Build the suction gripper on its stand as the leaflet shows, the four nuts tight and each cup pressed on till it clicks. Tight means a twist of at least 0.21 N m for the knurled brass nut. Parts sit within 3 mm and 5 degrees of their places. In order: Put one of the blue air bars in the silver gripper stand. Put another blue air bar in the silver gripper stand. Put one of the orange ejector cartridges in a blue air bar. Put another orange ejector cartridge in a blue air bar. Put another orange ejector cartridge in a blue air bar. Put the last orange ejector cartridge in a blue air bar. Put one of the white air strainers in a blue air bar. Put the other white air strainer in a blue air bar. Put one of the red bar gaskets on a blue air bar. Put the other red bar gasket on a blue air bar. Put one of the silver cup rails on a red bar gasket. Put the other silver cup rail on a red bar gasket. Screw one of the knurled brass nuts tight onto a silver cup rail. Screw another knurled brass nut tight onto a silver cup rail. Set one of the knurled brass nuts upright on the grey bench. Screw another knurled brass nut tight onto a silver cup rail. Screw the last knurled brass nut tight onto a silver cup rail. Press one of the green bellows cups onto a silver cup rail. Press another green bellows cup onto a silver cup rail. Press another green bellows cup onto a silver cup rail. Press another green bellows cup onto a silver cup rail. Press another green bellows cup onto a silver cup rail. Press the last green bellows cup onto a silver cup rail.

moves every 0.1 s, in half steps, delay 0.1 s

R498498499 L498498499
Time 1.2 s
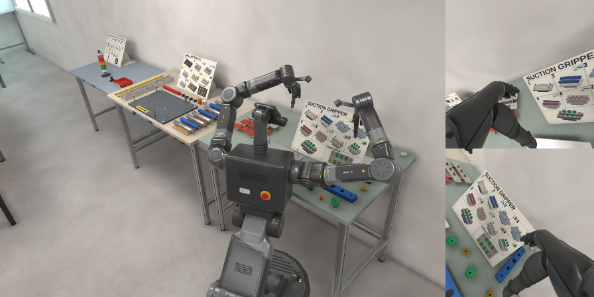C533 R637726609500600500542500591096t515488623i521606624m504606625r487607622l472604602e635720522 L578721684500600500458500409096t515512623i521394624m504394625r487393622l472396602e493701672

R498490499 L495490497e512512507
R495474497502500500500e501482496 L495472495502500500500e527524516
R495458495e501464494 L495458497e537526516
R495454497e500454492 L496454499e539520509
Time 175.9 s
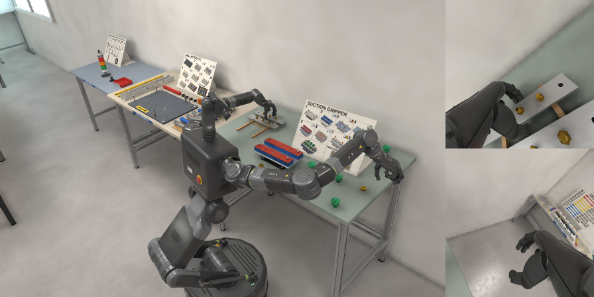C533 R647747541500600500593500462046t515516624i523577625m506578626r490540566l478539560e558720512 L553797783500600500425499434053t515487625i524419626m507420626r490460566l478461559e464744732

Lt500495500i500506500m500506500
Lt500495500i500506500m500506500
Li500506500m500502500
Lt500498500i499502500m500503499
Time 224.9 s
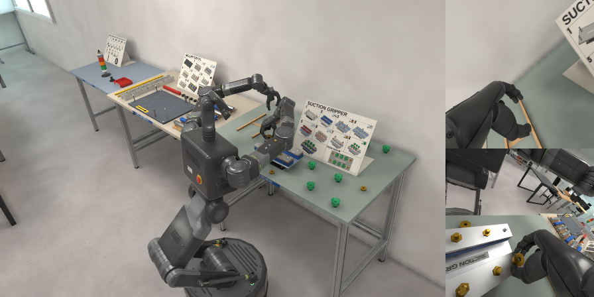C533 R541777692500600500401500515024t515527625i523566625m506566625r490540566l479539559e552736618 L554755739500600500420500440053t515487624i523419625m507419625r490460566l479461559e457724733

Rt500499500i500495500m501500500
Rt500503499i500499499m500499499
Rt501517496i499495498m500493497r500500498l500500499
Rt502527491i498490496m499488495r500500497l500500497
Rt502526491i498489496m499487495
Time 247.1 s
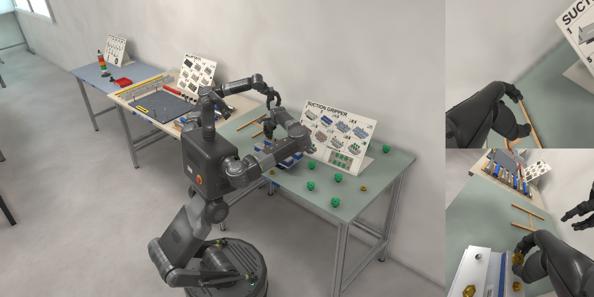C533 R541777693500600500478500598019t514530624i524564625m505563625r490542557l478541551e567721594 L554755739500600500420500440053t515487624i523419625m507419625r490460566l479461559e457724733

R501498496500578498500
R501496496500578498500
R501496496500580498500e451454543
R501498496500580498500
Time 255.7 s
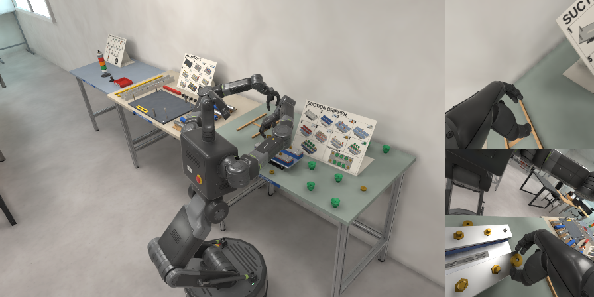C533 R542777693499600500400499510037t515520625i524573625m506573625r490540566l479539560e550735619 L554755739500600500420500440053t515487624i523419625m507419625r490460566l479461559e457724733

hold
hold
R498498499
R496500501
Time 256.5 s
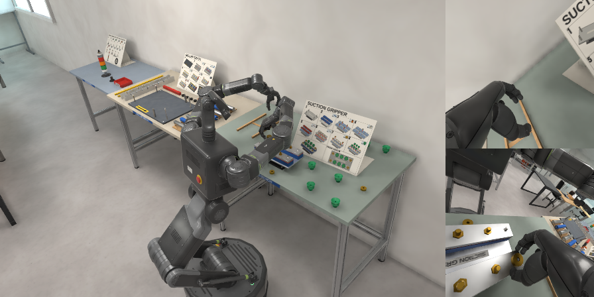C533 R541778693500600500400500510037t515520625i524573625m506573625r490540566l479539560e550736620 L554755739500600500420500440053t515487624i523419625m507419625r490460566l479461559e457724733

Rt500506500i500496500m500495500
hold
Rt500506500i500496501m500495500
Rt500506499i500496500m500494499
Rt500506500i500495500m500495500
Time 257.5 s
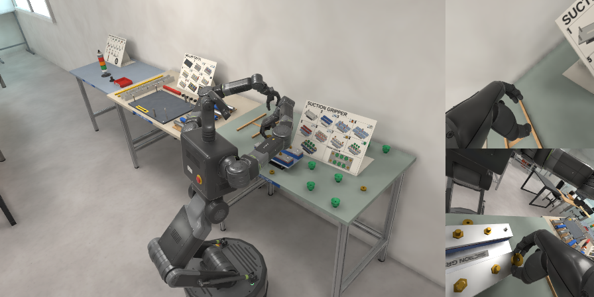C533 R541777693500600500400500510023t515526625i524564626m506565625r490540566l479539560e550736620 L554755739500600500420500440053t515487624i523419625m507419625r490460566l479461559e457724733

R499498496500516500500t503527491i498489496m499488495l501501497
R497498497500546500500i498488496r500500497l501501497e548500450
R497498497500570500500t503528490i498487496m500488495r500500497
R499498496502578501500t503530488i498486495m500487494l500500498
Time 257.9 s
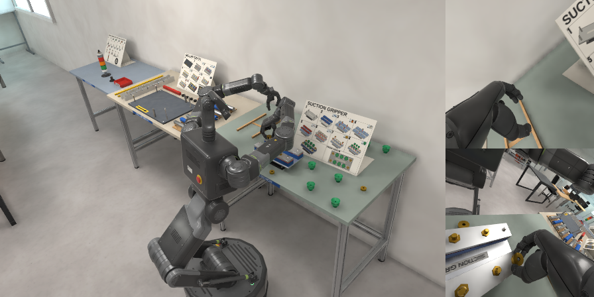C533 R542778693501600499403501523019t515529624i524564625m506563625r491540563l479540556e554736615 L554755739500600500420500440053t515487624i523419625m507419625r490460566l479461559e457724733

R497498497502568501500t504533486i498485494m500485493r500500497l500500498
R497498497502548501500t505535485i497484494m500484493l500500498e527486459
R497498497500532502500t506534485r499500497l500501498
R498498499500526500500l500501498
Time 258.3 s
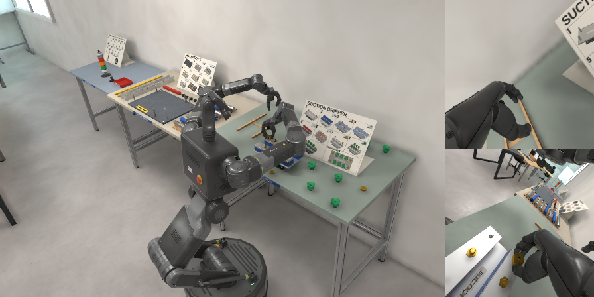C533 R541778693500600500424500565018t512530624i525563625m506564625r491540560l479540554e564734602 L554755739500600500420500440053t515487624i523419625m507419625r490460566l479461559e457724733

R498498499500526500500t508534485r500501498
R498498499500526500500
R500498498500536500500l500501499
R499498496500556500500r500501499
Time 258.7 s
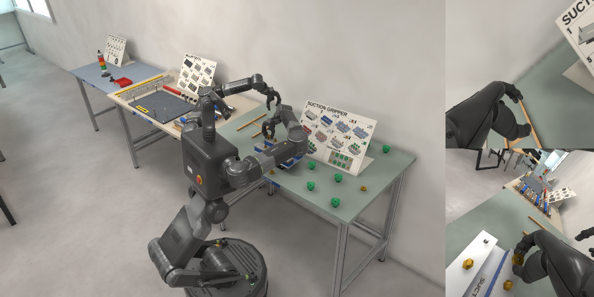C533 R541778693500600500437500578019t513530624i524563625m507564625r490541557l479541552e566732599 L554755739500600500420500440053t515487624i523419625m507419625r490460566l479461559e457724733

R497498497502572500500e502438473
R497498497500578500500
R497498497500578500500t508534485m499483492r499501499e473412500
R500498498500578500500
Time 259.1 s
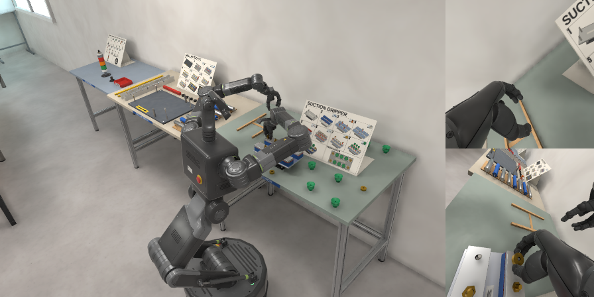C533 R541778693500600500478500598019t513530624i524563625m507564625r490542556l478542551e566720594 L554755739500600500420500440053t515487624i523419625m507419625r490460566l479461559e457724733

R500498498500578500500
R497498497500580500500e451440534
R497498497500580498500
R498498499500580498500e455476546
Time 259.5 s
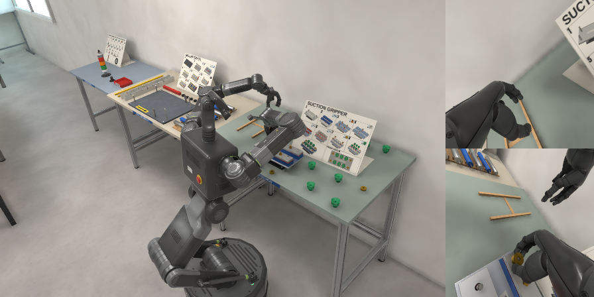C533 R541778693499600500533500594019t514530624i524564625m506564625r490542556l478542551e558705598 L554755739500600500420500440053t515487624i523419625m507419625r490460566l479461559e457724733

R498498499500578498500e472510548
R500498498500578500500e485540551
R500498498500562500500e490542544
R500496498500534498500
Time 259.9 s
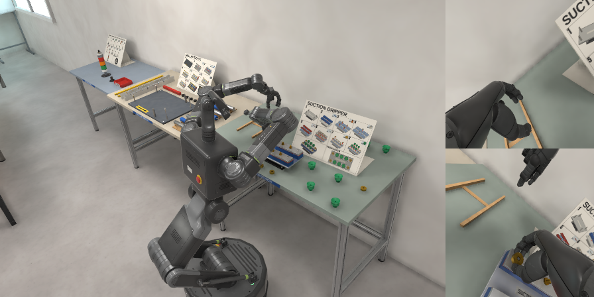C533 R541778693500600500578500563019t515530624i524564625m506564625r490542556l478542551e552705606 L554755739500600500420500440053t515487624i523419625m507419625r490460566l479461559e457724733

hold
hold
R500494498t504526490i498487495m499487494e505516505
R500492498t501509498i499495499m500495499e507516502
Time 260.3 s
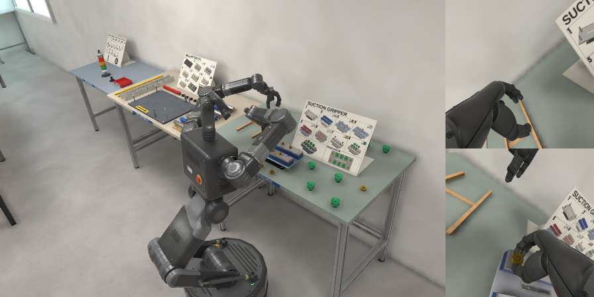C533 R541778693500600500586500551019t515530624i524564625m506564625r490542556l478542551e551707609 L554755739500600500420500440053t515487624i523419625m507419625r490460566l479461559e457724733

R500490498t500499500i500501500m500501500e508516500
R500488498500500500500t500499500e508516500
Rt500499500i500502500m500502500e506514501
R499492496500494500500t500499500i500502500m500502500e512520497
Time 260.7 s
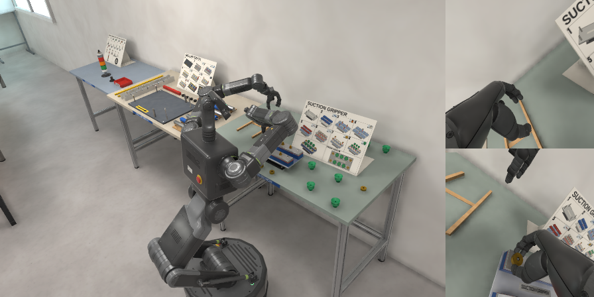C533 R541777693500600500586500551023t515528625i525566625m506566626r490542556l478542551e553711609 L554755739500600500420500440053t515487624i523419625m507419625r490460566l479461559e457724733

R499494496499460502500t500495499i500506500m500505499r500499501l500499501e541550474 Le500504500
R501494498499424502500t500493500i499507500m500508499r500497503l500500503
R503496495500404502500i499505500r500499506l500499504
R499498496502398500500t500497500m500503500r500499504l501497504
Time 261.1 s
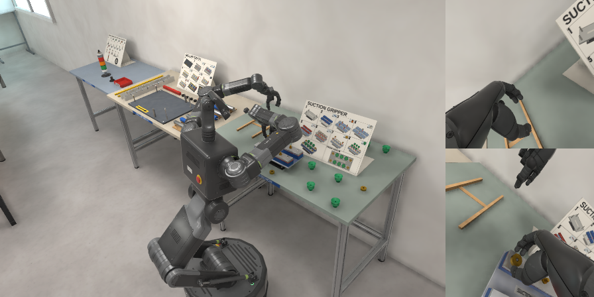C533 R541776693499600499570501571032t515524624i524571625m506571625r490541557l478541552e560718604 L554755739500600500420500440053t515487624i523419625m507419625r490460566l479461559e457724733

R497498497502400501500m500499500r500500503l501498505
R498498499500406502500r500500502l500500503
R500498498500410502500r500500502l500500503
R500498498502410501500r500500502
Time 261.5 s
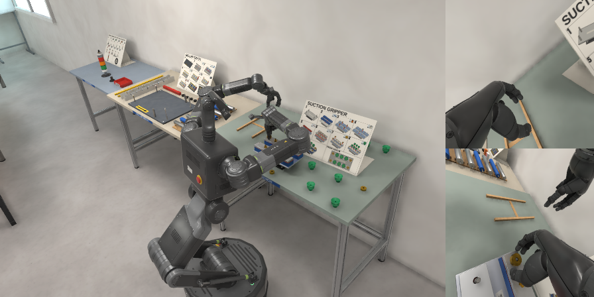C533 R541775693500600499507501600037t515521624i524573626m506573625r490540562l478539557e567727595 L554755739500600500420500440053t515487624i523419625m507419625r490460566l479461559e457724733

R501498498502410501500r500500502
R500498498500408502500r500500502l501500501
R497498497500402500500r500500502e469524559
R498498499502400500500
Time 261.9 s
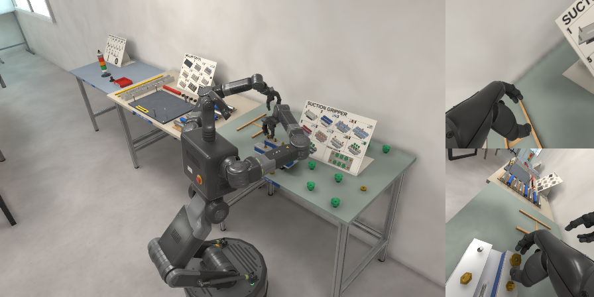C533 R542775693499600499446501584037t515521624i524573626m506573625r490540564l478539559e567737598 L554755739500600500420500440053t515487624i523419625m507419625r490460566l479461559e457724733

R500496498502404501500e443488581
R497500497500410502500e432472584
R500496498502420500500
R499502496501446498500
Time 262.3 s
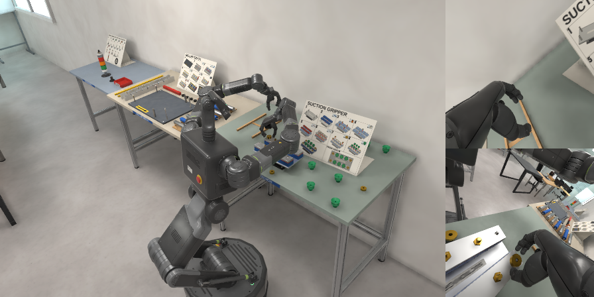C533 R541776693499600499405499531037t515521624i524573626m506573625r490540566l479539560e556736613 L554755739500600500420500440053t515487624i523419625m507419625r490460566l479461559e457724733

R499510496
R502510493500496498500
R501506494
hold
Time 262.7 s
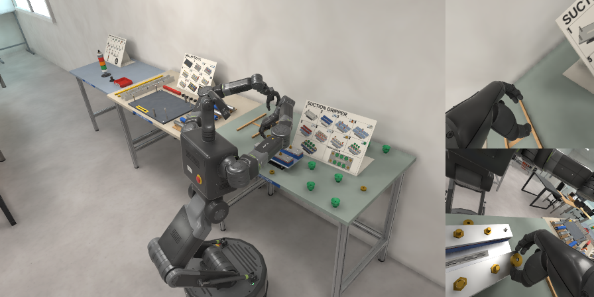C533 R541777693499600500400499508037t515521624i524573626m506573625r490540566l479539560e549736621 L554755739500600500420500440053t515487624i523419625m507419625r490460566l479461559e457724733

hold
hold
hold
Rt500501500i500498500m500499500
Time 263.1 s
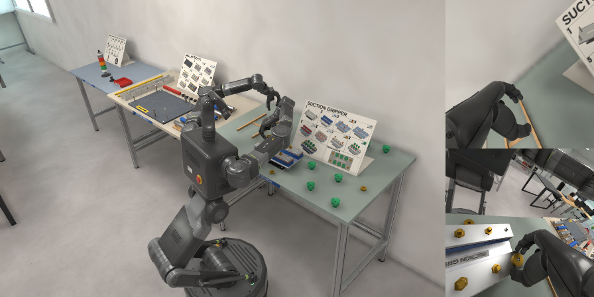C533 R541777693500600499400500508037t515521624i524573626m506573625r490540566l479539560e549736621 L554755739500600500420500440053t515487624i523419625m507419625r490460566l479461559e457724733

Rt500504500i500495500m500496500
Ri500495500
Rt500504500i500495500m500496500
Rt500503500i500494500m500496500
Rt500503500i500495500m500496500
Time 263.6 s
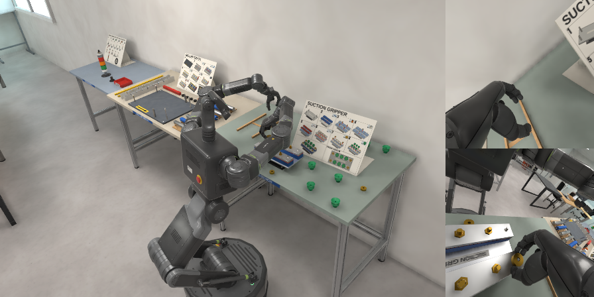C533 R541777693500600499400500508029t515524624i524568626m506569625r490540566l479539560e549736621 L554755739500600500420500440053t515487624i523419625m507419625r490460566l479461559e457724733

Rt500503500i500494500m500496500
Rt500504500i500499499m500496500
Rt500499500m500496500
Rt501510498i499493498m500496499r500500499l500500499
Rt502522493i498487497m500491496r500500497l500500497
Rt502525492i498486496m500490495
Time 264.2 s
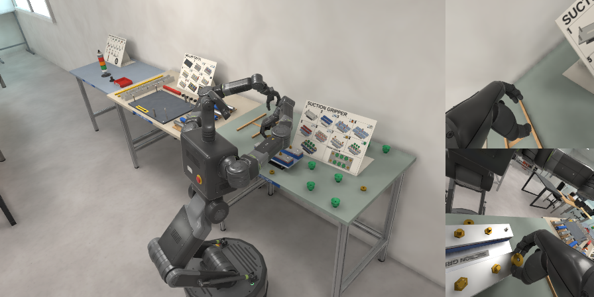C533 R541777693500600499400500508023t515526624i524564625m506564626r490540566l479539560e549736621 L554755739500600500420500440053t515487624i523419625m507419625r490460566l479461559e457724733

R500498498500502500500t502525492i498486496m499489495r500500497l501500497
R500498498500526500500r500500497l501501498e527496475
R500498498500554500500t502526491i497485495m499488495l501501498
R499498496500574500500t503529489i497484494m500486494r500500497l500500498
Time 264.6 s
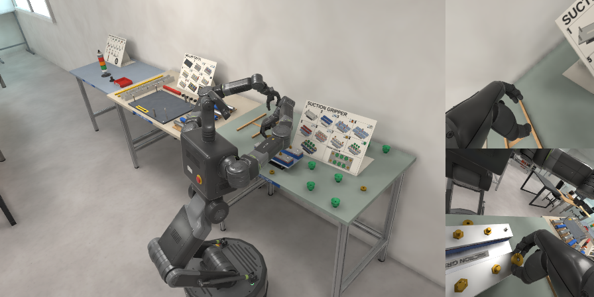C533 R541777693500600499401500514019t515528624i525562626m506564625r490540562l479540556e551735619 L554755739500600500420500440053t515487624i523419625m507419625r490460566l479461559e457724733

R499498496502578500500t504532487i497482493m500485493l500500498
R500498498502580500500t504534486i497482493m500484493r500501497l500500498e548480427
R500498498502580500500l500501498
R499498496500580500500r500501498l500501498
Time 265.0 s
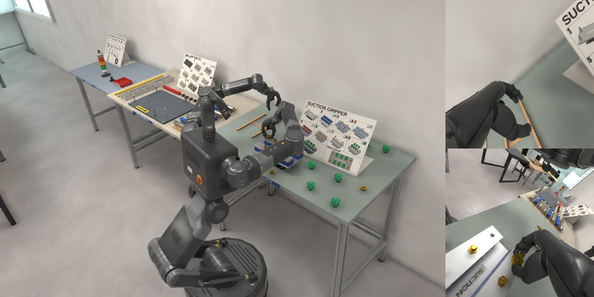C533 R541777693500600499422501563018t514529624i526561625m506564625r490540559l479540554e563734604 L554755739500600500420500440053t515487624i523419625m507419625r490460566l479461559e457724733

R501498496500578500500t506532487i495484494r500501498e513444458
R501498496502578500500r500501499l500501499
R501498496502578500500t509534486m499483492l500501499
R501498496500578500500t508534485i497483493r500502499e468408504
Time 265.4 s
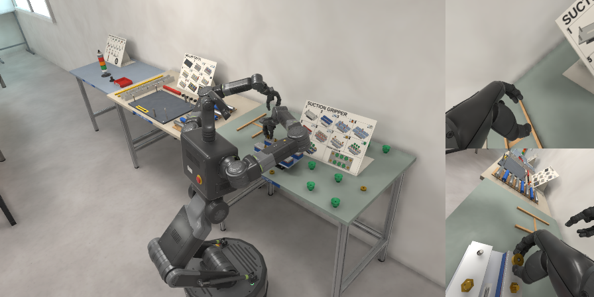C533 R541777693500600499467501594019t513529624i524561625m507564625r490541556l478541552e566722595 L554755739500600500420500440053t515487624i523419625m507419625r490460566l479461559e457724733

R501498498500580498500
R501498496500580498500
R501498496500580498500
R503498495498580499500t512533486m498481491
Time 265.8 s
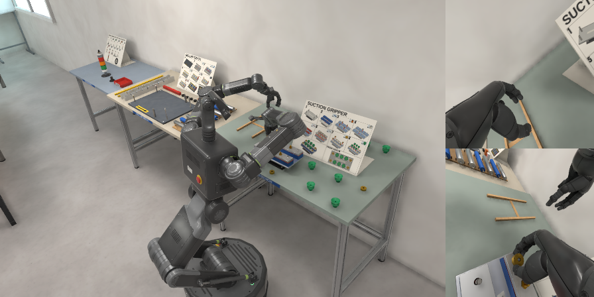C533 R541777693499600500521500598018t510530624i525560625m508565625r490543556l478542551e558705597 L554755739500600500420500440053t515487624i523419625m507419625r490460566l479461559e457724733

R503498495500580498500e467494543
R503498495500564498500t515532486m498480491e488518534
R505498495500544500500e496524526
R501498496500486500500t518533486e499494496
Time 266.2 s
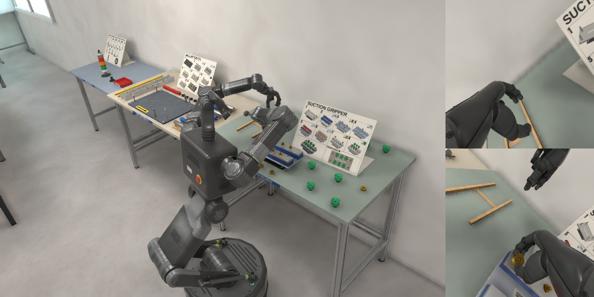C533 R541778693500600500567500574017t508530623i525560625m508565625r490543556l478542551e552702604 L554755739500600500420500440053t515487624i523419625m507419625r490460566l479461559e457724733

hold
hold
Rt515533485i495482493
hold
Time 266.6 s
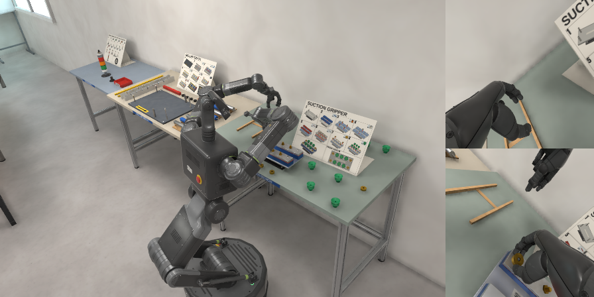C533 R541777693500600501562500579018t512530624i526561625m508565625r490543556l478542551e552701603 L554755738500600500420500440053t515487624i523419625m507419625r490460566l479461559e457723733

R499498496500508500500e501506504
R499498496500522500500t516534485e503522514
R499498496500536500500e503532522
R499498496500542500500e504540526
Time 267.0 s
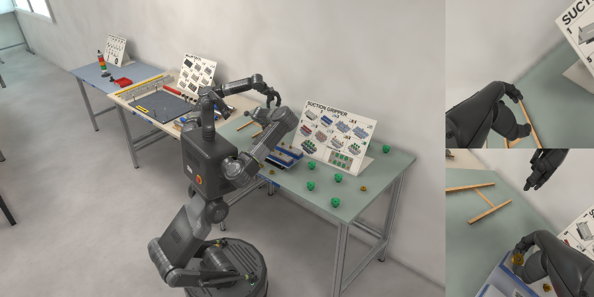C533 R541777693500600500566500575018t512530624i526560625m508565625r490543556l478542551e552702604 L554755739500600500420500440053t515487624i523419625m507419625r490460566l479461559e457724733

R499498496500538500500e503536522
Rt517534484m497479490
hold
L499496496
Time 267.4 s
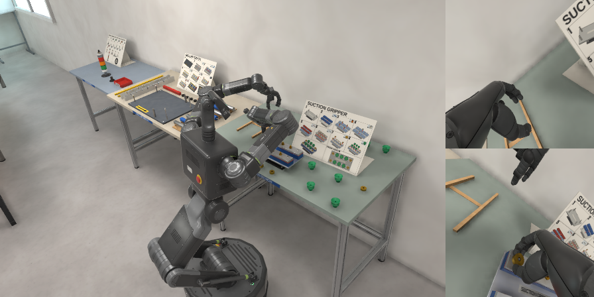C533 R541777693500600501581500558018t512530624i526560625m508566626r490543556l478542551e553709608 L554755739500600500420500440053t515487624i523419625m507419625r490460566l479461559e457724733

R501498496
hold
Rt518534484i494481492m499480490
Rt512521493i496489496m500488495 L499492496500506500500
R501494496t502504499i499498499m500498499e501508504 L499482496500524500500
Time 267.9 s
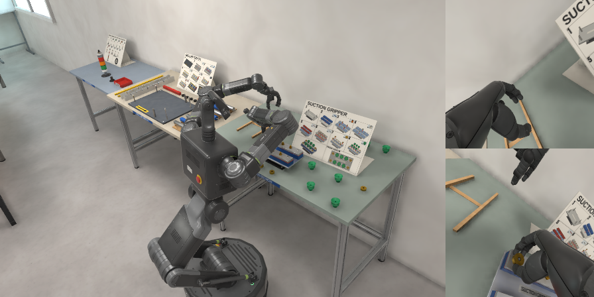C533 R541777693500600501581500558017t513530624i526560625m505565625r490543556l478542551e553709608 L554755739500600500420500440053t515487624i523419625m507419625r490460566l479461559e457724733

R501492496t500499500i501500500m501501500e505514503 L500482498500544500500
R501490496t500499500i500501500m500501500e505514503 L498498499502560500500
R501488496t501498500i500502500m500501500e505514503 L497510497502558500500
R501488496500502500500t501498500i500502500m500502500e507518502 L499508496500536500500
